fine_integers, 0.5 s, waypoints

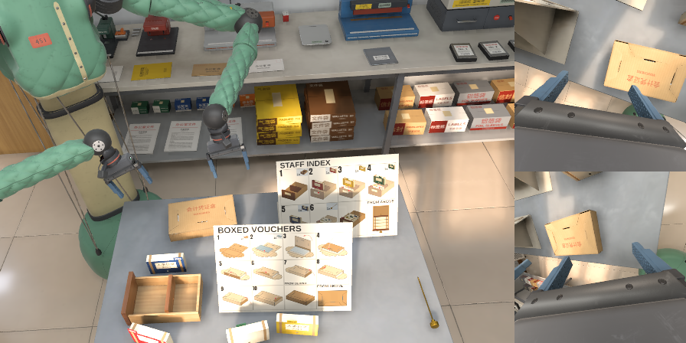R 589 18 196, 37 25 -90, -35 -86 -38, 110. L 719 337 194, 38 -2 -92, -41 -90 -15, 110. Base. Camera 1770 -182 1372, -60 36 -72, 56 83 -5
58867,1764,19601,-27087,6056,-4487,10993,71862,33736,19445,-29414,6787,-5974,11000,0,0,0

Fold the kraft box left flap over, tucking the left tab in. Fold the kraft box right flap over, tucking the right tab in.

done
